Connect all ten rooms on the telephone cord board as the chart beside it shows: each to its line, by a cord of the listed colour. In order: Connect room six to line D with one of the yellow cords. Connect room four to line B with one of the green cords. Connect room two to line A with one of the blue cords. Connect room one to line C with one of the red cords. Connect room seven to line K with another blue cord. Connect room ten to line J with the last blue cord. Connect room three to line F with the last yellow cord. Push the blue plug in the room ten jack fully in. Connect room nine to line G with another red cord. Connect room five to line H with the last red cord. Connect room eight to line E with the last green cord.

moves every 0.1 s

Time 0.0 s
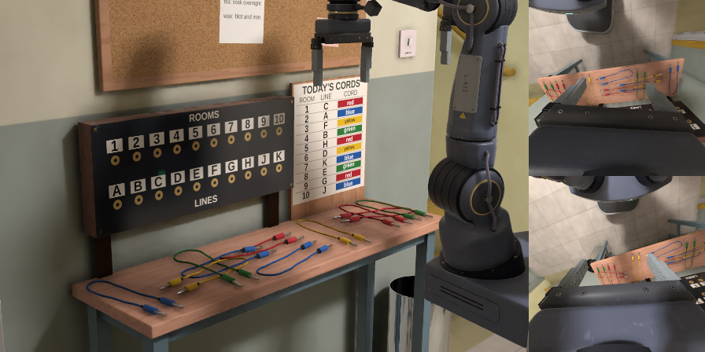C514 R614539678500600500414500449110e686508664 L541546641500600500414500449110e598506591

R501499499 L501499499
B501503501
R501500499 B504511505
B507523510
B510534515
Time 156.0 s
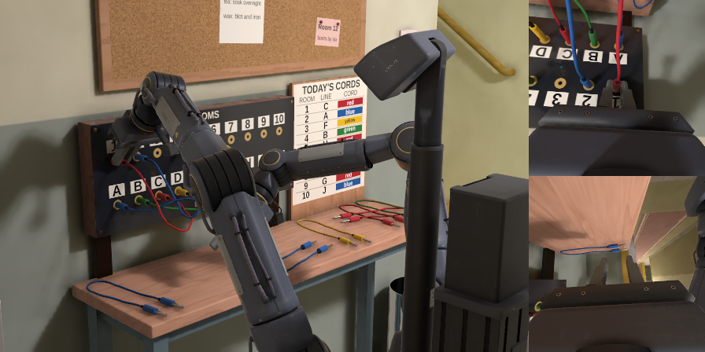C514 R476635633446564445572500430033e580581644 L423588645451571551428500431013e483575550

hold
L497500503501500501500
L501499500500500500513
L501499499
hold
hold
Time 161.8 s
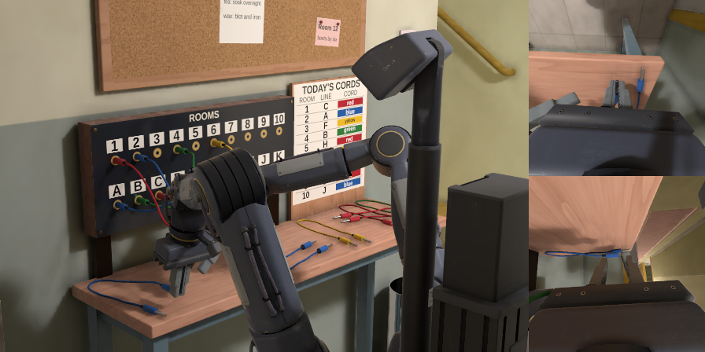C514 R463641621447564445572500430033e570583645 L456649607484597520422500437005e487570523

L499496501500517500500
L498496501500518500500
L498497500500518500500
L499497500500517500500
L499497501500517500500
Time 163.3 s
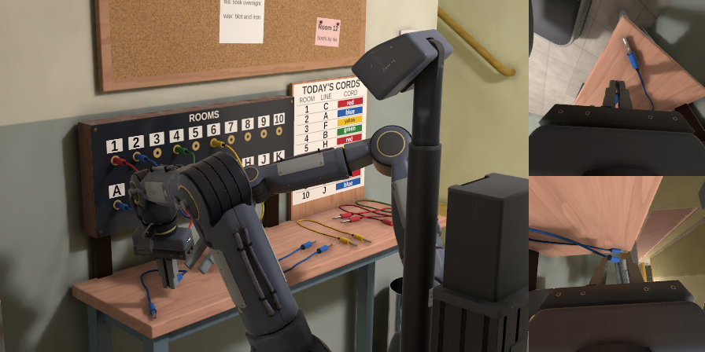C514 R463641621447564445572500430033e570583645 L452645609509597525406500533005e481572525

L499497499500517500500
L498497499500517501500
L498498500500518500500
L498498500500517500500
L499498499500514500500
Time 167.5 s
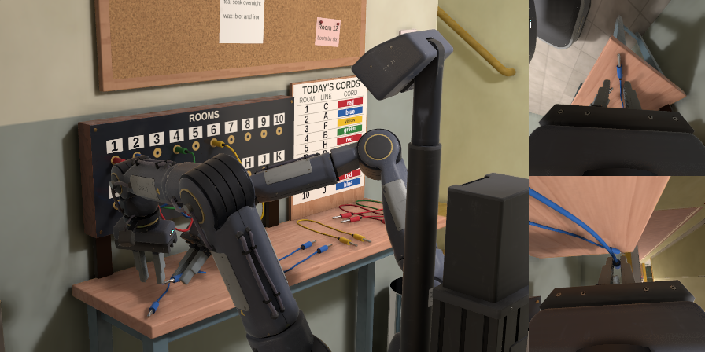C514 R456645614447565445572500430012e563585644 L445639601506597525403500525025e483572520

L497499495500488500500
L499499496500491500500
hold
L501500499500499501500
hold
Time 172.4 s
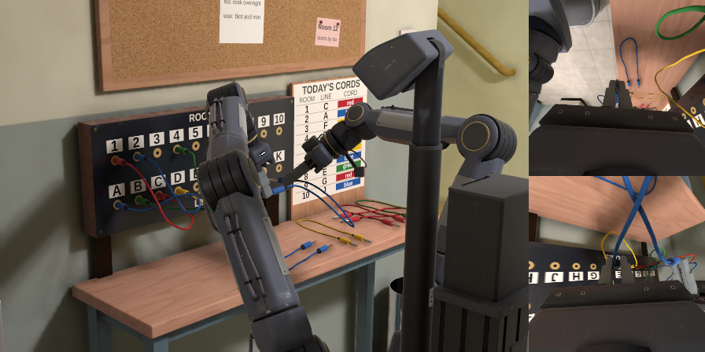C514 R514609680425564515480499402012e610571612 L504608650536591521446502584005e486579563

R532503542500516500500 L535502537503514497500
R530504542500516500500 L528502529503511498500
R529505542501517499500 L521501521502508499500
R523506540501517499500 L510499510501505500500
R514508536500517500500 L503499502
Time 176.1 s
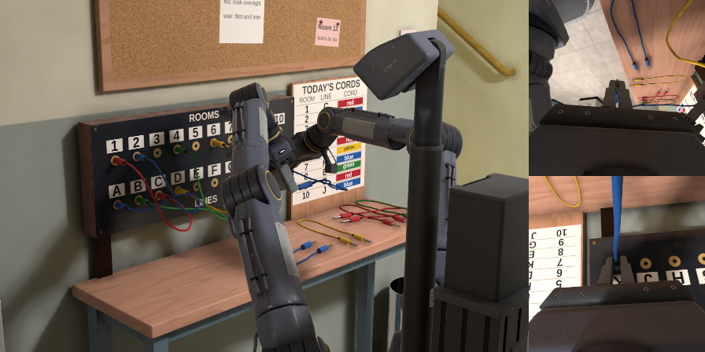C514 R513615732447566554428499431012e590577637 L517610664543589517463500593005e494590583

hold
hold
hold
R497499502501500501500
R500499499500500500514
R501499498
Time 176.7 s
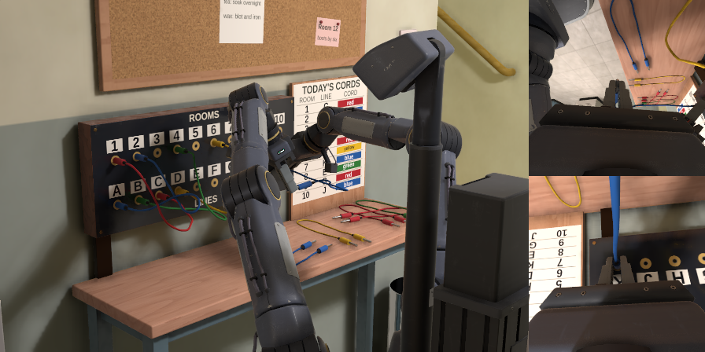C514 R513615732448566554428499431012e590576637 L517610664543589517463500593005e494590583

hold
hold
hold
hold
R501498497
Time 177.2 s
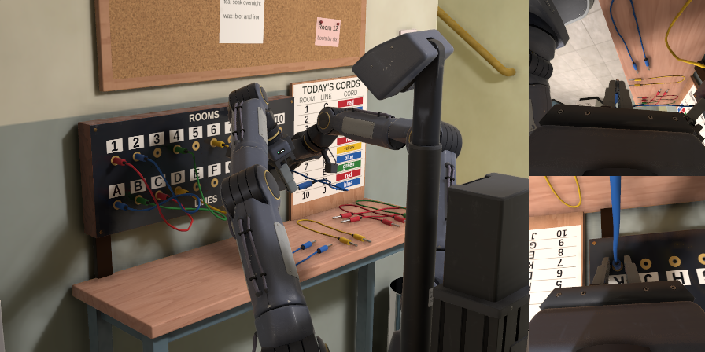C514 R513615732448566554428499431026e590576637 L517610664543589517463500593005e494590583

R506496492
R512494486500499500500
R520492478500497500500
R526491471500494500500
R527491467500489500500
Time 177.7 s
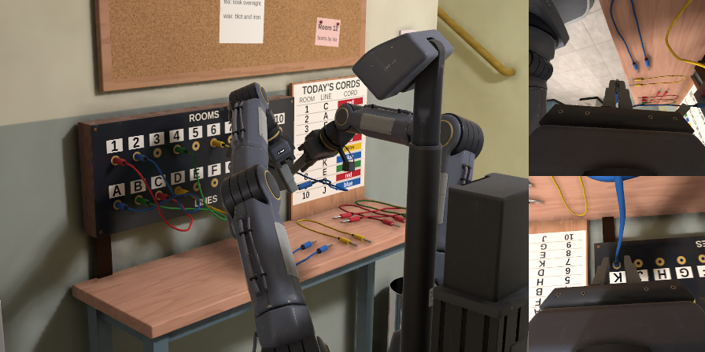C514 R523611722444566550433499426026e598573628 L517610664543589517463500593005e494590583

R524492467500485499507
R519492467500483498500
R514492468499482498500
R510492469499482498500
R509492470500482497500
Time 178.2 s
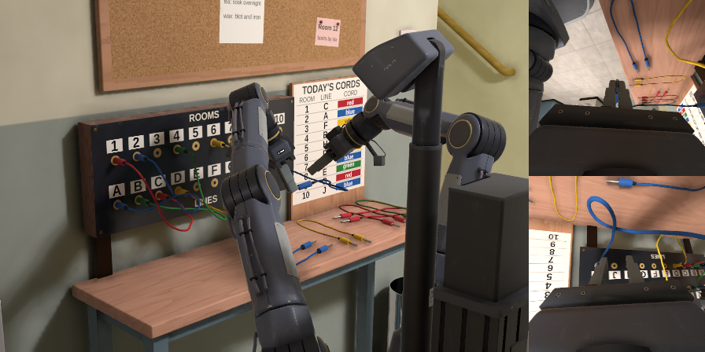C514 R532608704433568530460501408033e606571618 L517610664543589517463500593005e494590583

R508492471500482496500
R507492471499483496500
R507493472499483496500
R507493471500482497500
R507493471500483497500
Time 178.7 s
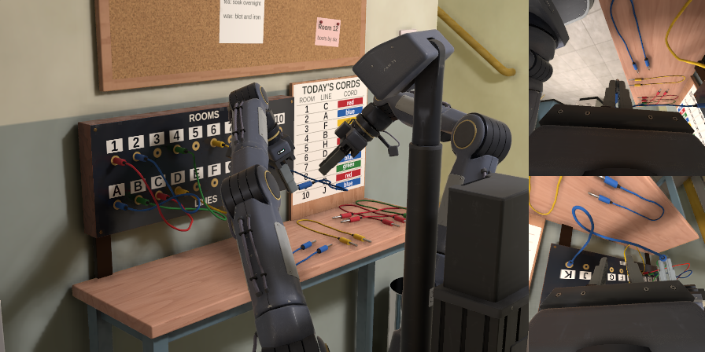C514 R536604689432573507493502400033e608571614 L517610664543589517463500593005e494590583

R507492470499483496500
R504493472499483496500
R502496472500482496500
R497499474500483497500
R492501476499483497500
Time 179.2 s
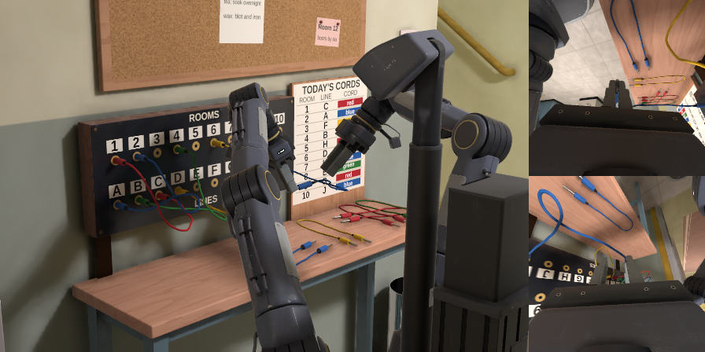C514 R536602675438577485525501403033e608571614 L517610664543589517463500593005e494590583

R490502481499486497500
R491502486500490498500
R495501492500495499500
R498500497
hold
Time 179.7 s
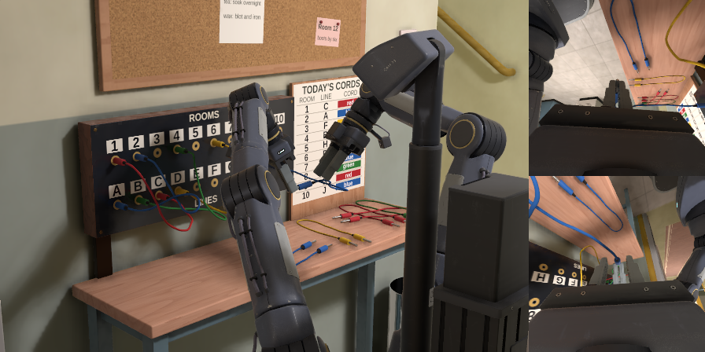C514 R533603670443579477537499407033e606571617 L517610664543589517463500593005e494590583

hold
R491505495
R483510492501500500500
R480512491501500499500
R482511492
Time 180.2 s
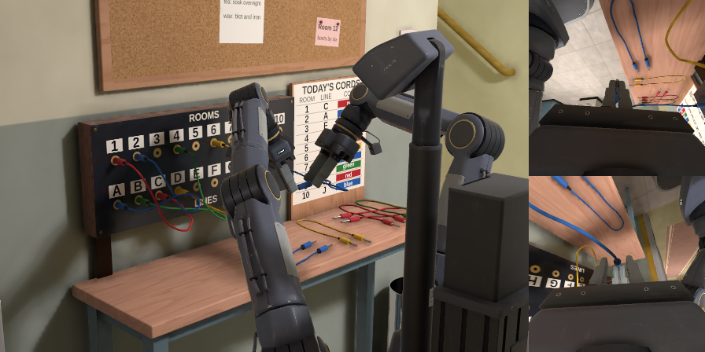C514 R526608667443579477537500407033e606571618 L517610664543589517463500593005e494590583

R488507494
R497501497
hold
R501499499500500500467
R500499499
hold
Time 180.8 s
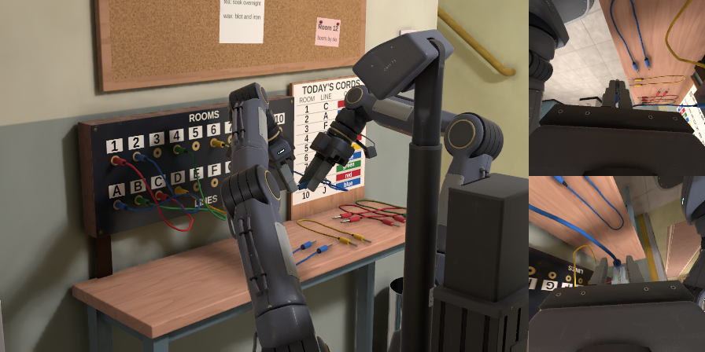C514 R524609667443579477537500407033e605571619 L517610664543589517463500593005e494590583

hold
hold
hold
L500499498500500500520
hold
hold
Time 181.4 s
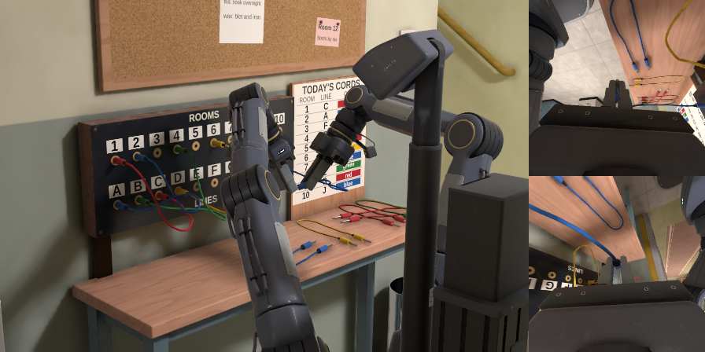C514 R524609667443579477537499407013e605571619 L517610664542589517463500593007e494590583

hold
hold
hold
R500499499501501500500 L499498498
R498496500501504501500 L494493493
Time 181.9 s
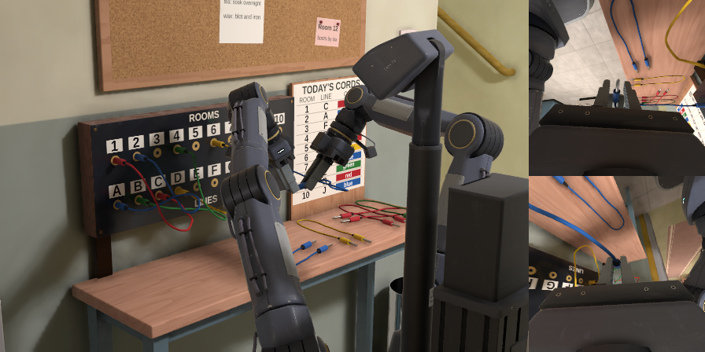C514 R524609667443579478536500407013e605571618 L517609664543589517463500593025e494590583

R495492500500508502500 L488488486500499500500
R491488501500512503500 L484489479499494501500
R489486503501516504500 L483494475498489502500
R489485504501518504500 L484500475498485502500
R489484504501518505500 L486505475498483502500
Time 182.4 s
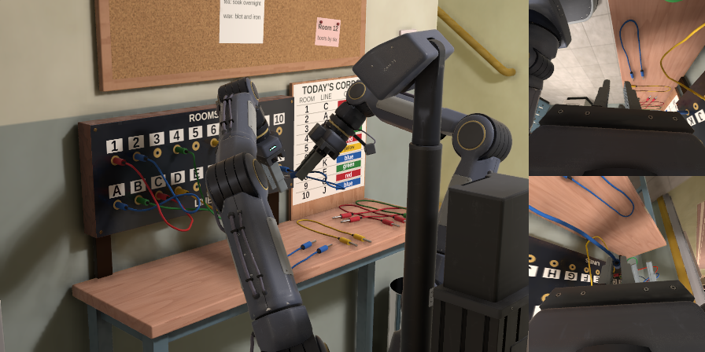C514 R519602669435575496509502400013e608571614 L508606652537590522447501585025e488581568

R489484504501518505500 L486508474498483502500
R489485504500518504500 L486508475498482502500
R489486504500517504500 L486507475498482502500
R490485505501518504500 L486508475498482502500
R490486505501518504500 L487508475498482502500
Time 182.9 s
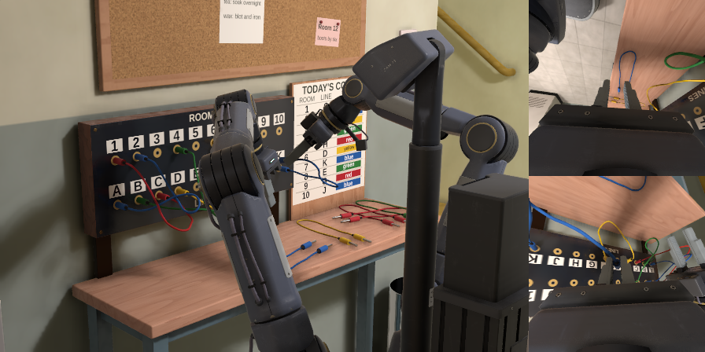C514 R513594672431570520475503403013e611571611 L500611639525592529421502561025e487573547

R489488506501517504500 L487507475497483502500
R488489508501517504500 L487507475497483502500
R487491510500517504500 L486508474498482502500
R486493512500517503500 L486507474498482502500
R484497514501517503500 L486507475497483502500
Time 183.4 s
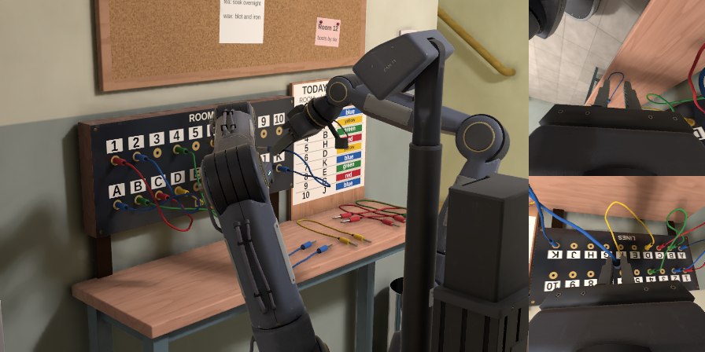C514 R506590678437566542446501416013e609571614 L493616626511594531405501531025e489570531

R480504520501517502500 L489506480498486502500
R479509524500515501500 L493504485499490501500
R481510522500512501500 L497502492
R487508516501509501500 L499500497
R494504508501505500500
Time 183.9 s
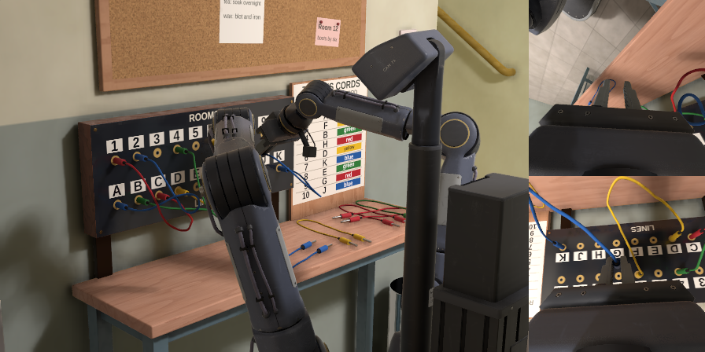C514 R496595689447564555428500430013e598572625 L490618621506595531402500520025e490569525

hold
hold
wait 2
L501499500
R501499500 L502499500
hold
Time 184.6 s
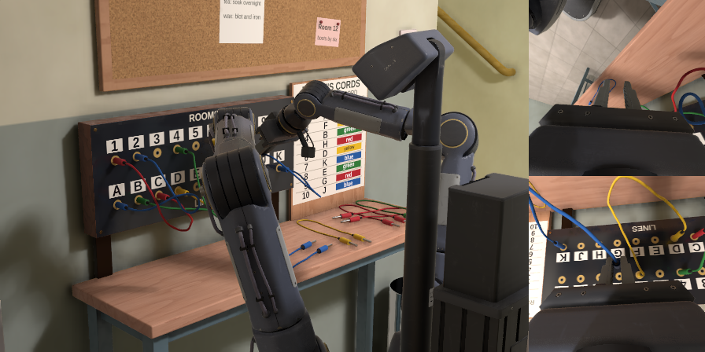C514 R496594690447564556428501431013e597572626 L490617621506595530402500520025e490569525

hold
hold
R497496503
R493493507499500500500
R488490512
R485488514
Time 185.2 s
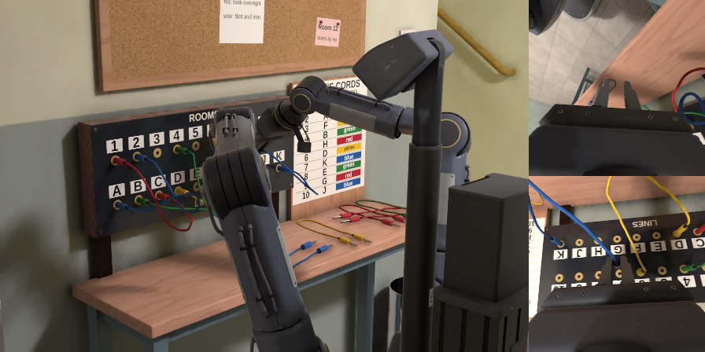C514 R493592693447565555428500431013e593573629 L490617621506595530402500520025e490569525

R486491513
R489495511
R490498510
R491499509
R492499509
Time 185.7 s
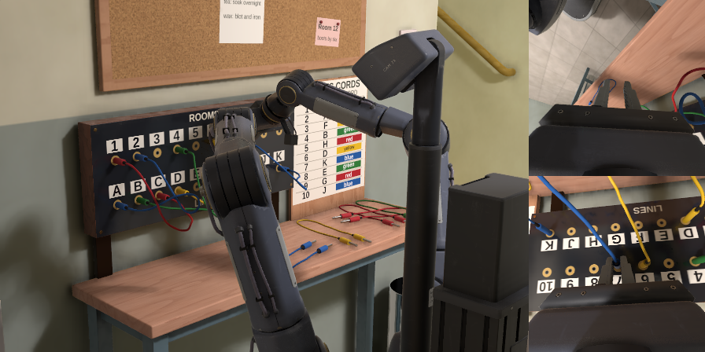C514 R487590699447565555428500431013e585575635 L490617621506595531402500520025e490569525

R492499509
R491500510
R490500511
R491500511
R493499509
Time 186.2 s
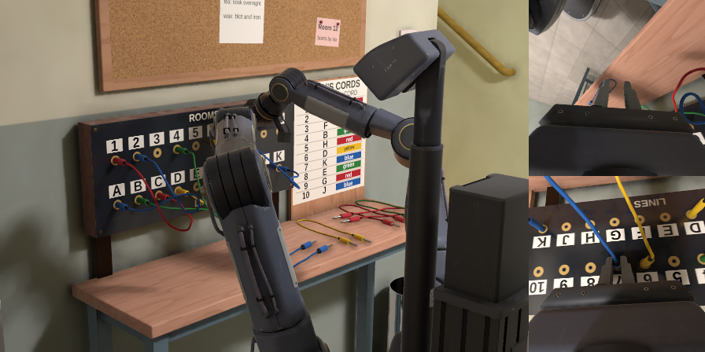C514 R483590703448566554428500431013e579577638 L490617621506595531402500520025e490569525

hold
R493500509
hold
hold
R497499504501500501500
R501499500500500500513
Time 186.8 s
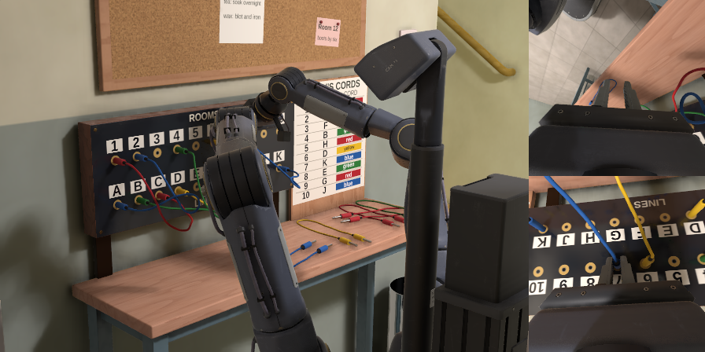C514 R483590703448567554428500431013e579577638 L490617621506595531402500520025e490569525

R501499499
R501500499
hold
hold
hold
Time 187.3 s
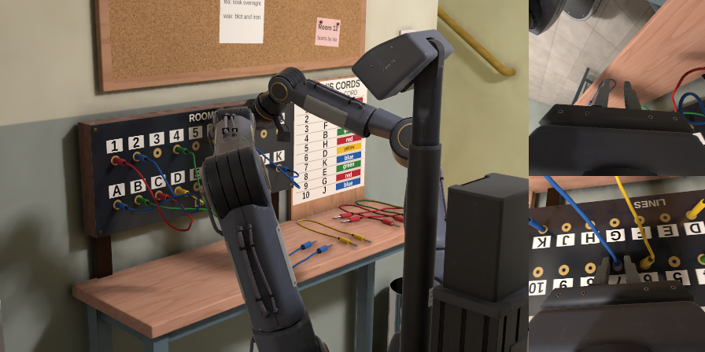C514 R483590703448567553428500431026e579577638 L490617621506595530402500520025e490569525

R503498497
R512495487
R523491477
R532488475
R535489478501500501500
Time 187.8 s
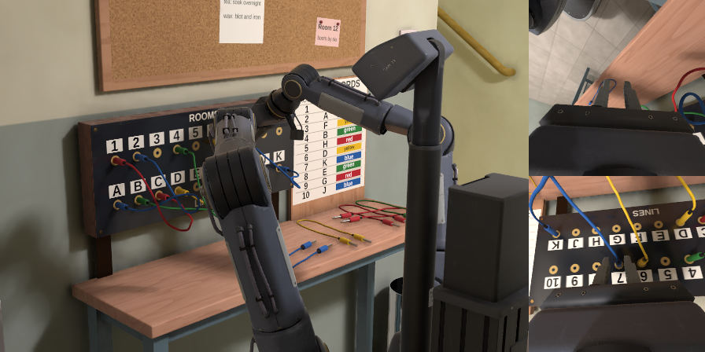C514 R492587695448566554428500431026e589574632 L490617621507595531402500520025e490569525

R537490480501500501500
R537490482501500501500 L500500500500499501500
R524494488
L500499499500500500500
hold
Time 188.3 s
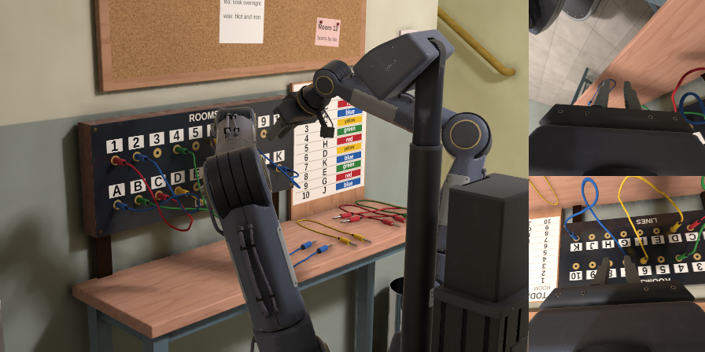C514 R506583688447565555428500431026e602571621 L490617621506595530402500519025e490569525

R500499500
hold
B500493500
L501500499 B500482500
B500469501
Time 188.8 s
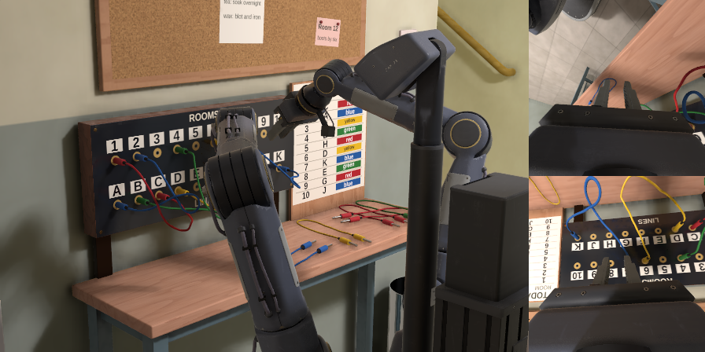C514 R508583690447565555428500431026e605571624 L492617623506595531402500519025e492569528

B500459501
B500449500
B500442500
B500438500
B500438500
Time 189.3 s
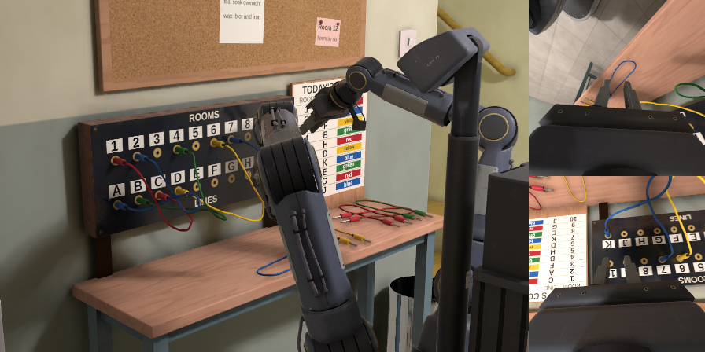C514 R529583710447565555428500431026e625571644 L513618643506595530402500519025e513569547

B500440501
B500444501
B500448500
B500457500
B500469500
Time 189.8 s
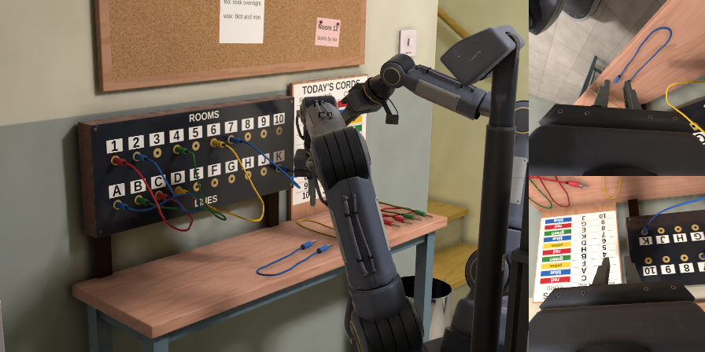C514 R550583731447565554428499430026e646571664 L535618664506595530402500519025e534569568

B500481500
B500493500
hold
hold
hold
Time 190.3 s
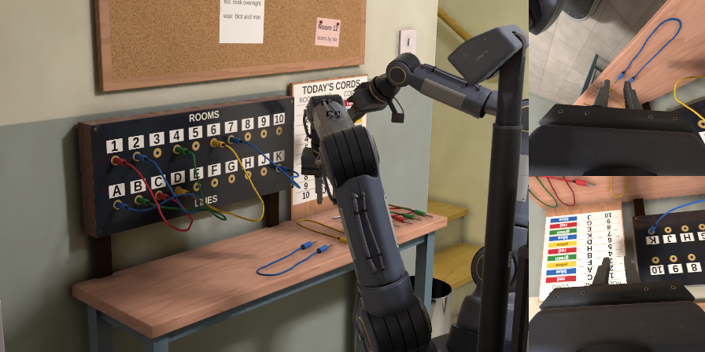C514 R553583734447565555428500430026e650571667 L537618666506595530402500519025e538569571

R501500498500501500504 L500500499500500500503
R499503489500504500500 L493503495503501499500
R497507479500508500500 L485507491506502498500
R496511466499513500500 L476511486508503498500
R495515458498517500500 L469514483511505497500
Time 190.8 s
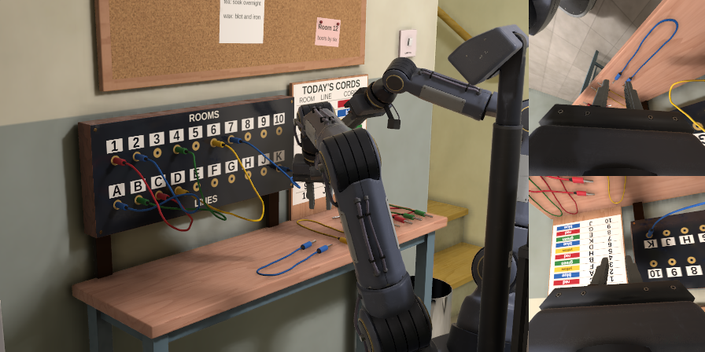C514 R552587726454565560420499439030e650571666 L531621664509592537402501522028e537570564

R495518456499519500500 L466515482512506496500
R495521458499519499500 L466515482512505497500
R495525462498519499500 L467516484512505497500
R494530464498520500500 L466516486512505497500
R494533469499519500500 L466515492512505497500
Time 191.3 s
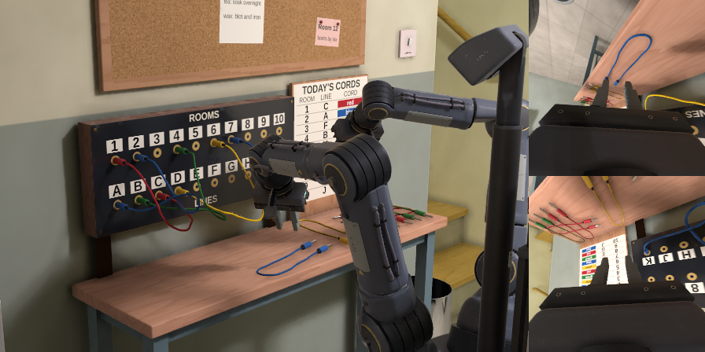C514 R549599704478567571404499471030e639571670 L512630655520581556405501532028e539571555

R493537472499519500500 L466514497512505497500
R493540475498519500500 L473511502509504498500
R492542477498519500500 L479508504506503499500
R491541480498519500500 L490504503503502499500
R488542482498519500500
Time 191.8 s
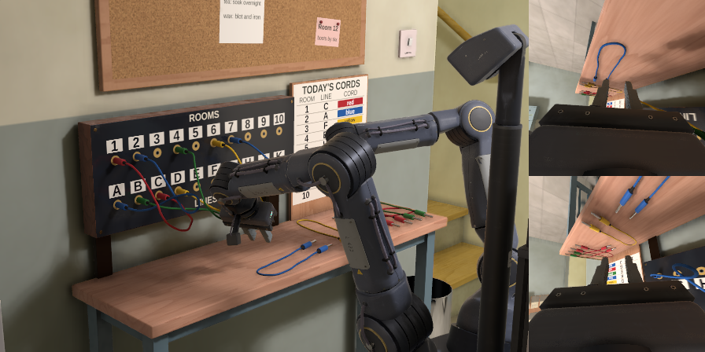C514 R544621691505569572400499507030e615573672 L499635656527571565407500538028e533571561

R484543487498519500500
R481539493499518500500e453516492
R482532497499515500500e461514487
R486522498499511500500e473510488
R494510499e487505494
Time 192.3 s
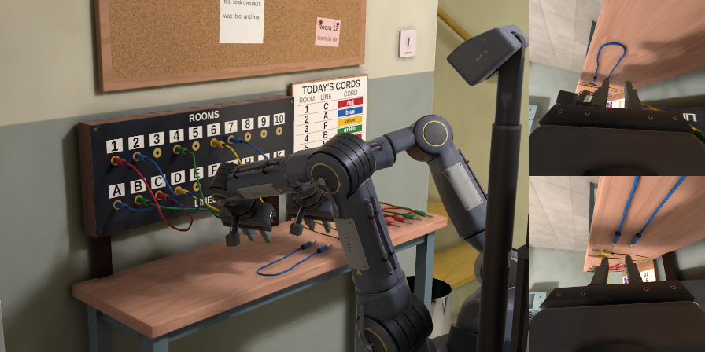C514 R534640687526570566407500537030e593581667 L499635656527571565407500538028e533571561

R499503500e496501498
R501500500500500501500
hold
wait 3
R501499501
L502499500
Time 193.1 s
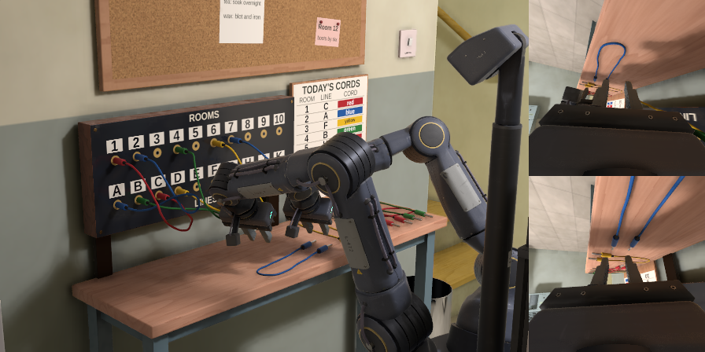C514 R534641687527570566407500538030e592581667 L499635656527571565407500538028e533571561

hold
hold
hold
R504511505500500500497
R506523510
R506525511
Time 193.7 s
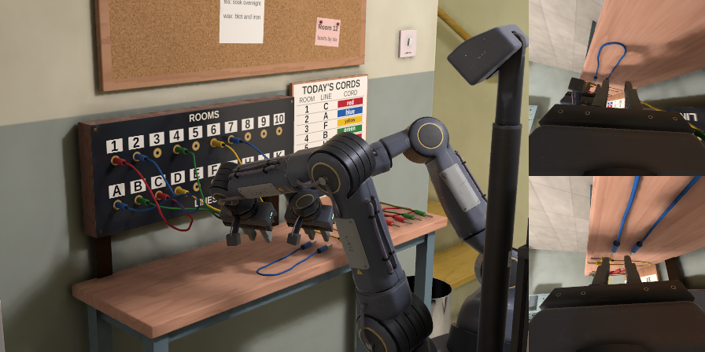C514 R535648690527570566407500538027e592582668 L499635656527571565407500538028e534571561

R505521508
R503517505
R503513504
R502507502
hold
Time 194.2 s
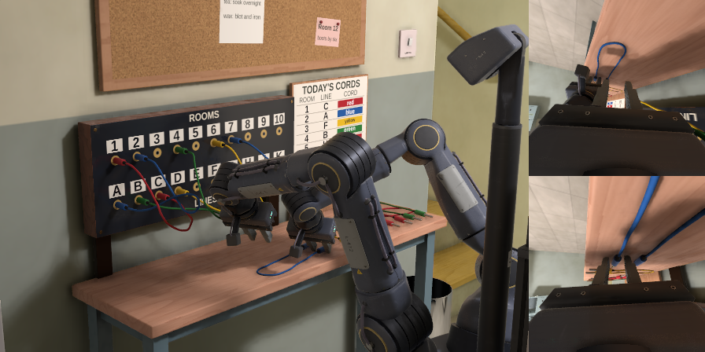C514 R536655692527570566408500538027e591583670 L499635656527571565407500538028e534571561

R501500500
R501500500499500500473
R501499500
R501499500500500500500
hold
hold
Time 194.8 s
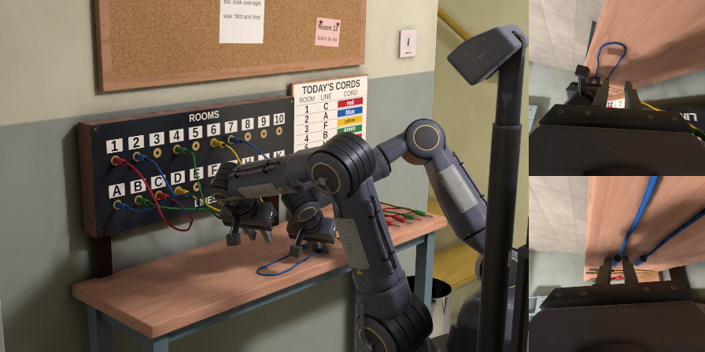C514 R536655692527571565407500538014e591583670 L499635656527571565407500538028e534571561

hold
R502497500 L503499501
R508485503 L510500506
R517474506 L520501512
R530476511 L532503519
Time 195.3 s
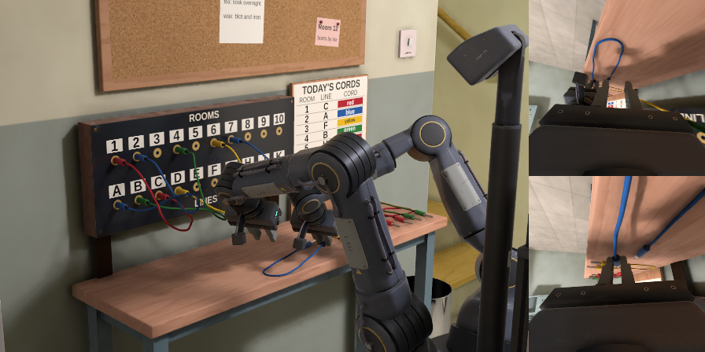C514 R540649693527571565407500538012e596580670 L503636658527571565408500538028e534571561

R541484516 L539504524
R545489518e543487508 L542505527
R542490517 L542505528
R526494510 L535505529
L526505532
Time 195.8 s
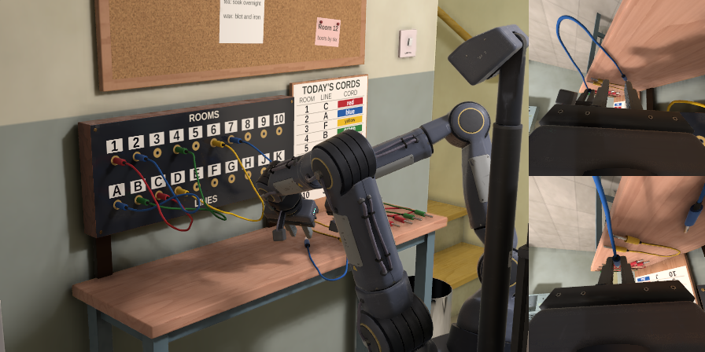C514 R560643701527571565407500538012e616573673 L524639673527571565407500538028e534571566

L512505538
R500499499 L500504541
L495504536501500501500
L494502526
L496500513
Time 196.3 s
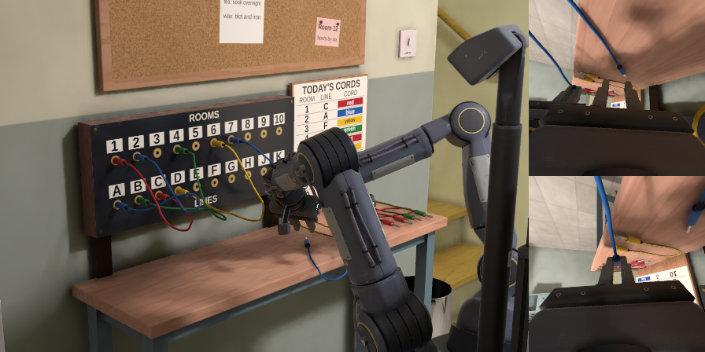C514 R560643701527571565407500538012e616573673 L526641693527571565408500538028e529573583

hold
hold
hold
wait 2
L500499499
hold
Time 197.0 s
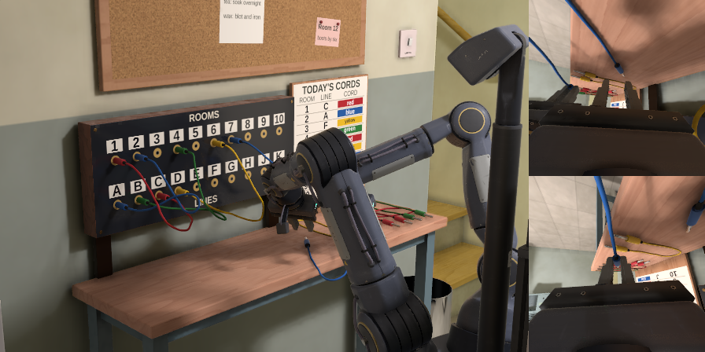C514 R560643701527571565407500538011e616573673 L525641693526571566407500538028e529573584

L500499499
hold
hold
hold
hold
hold
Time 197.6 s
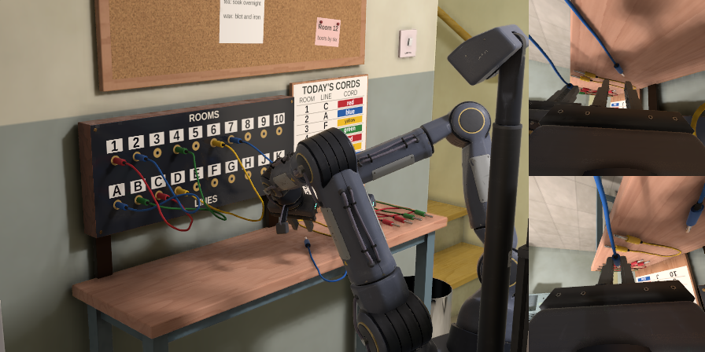C514 R560643701527571565407500538012e616573673 L525641693526571566407500538028e529573583

L504510509500493500500
L507521519500486500500
L508524521500485500500
L506521517500488500500
L504519511500492500500
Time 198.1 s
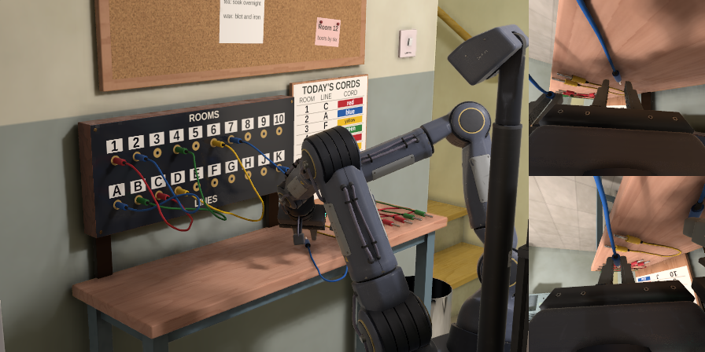C514 R560643701527571565408500538012e616573673 L528651701513571569402500519028e532574592

L502515506
L501508502
hold
hold
L500499500500500500472
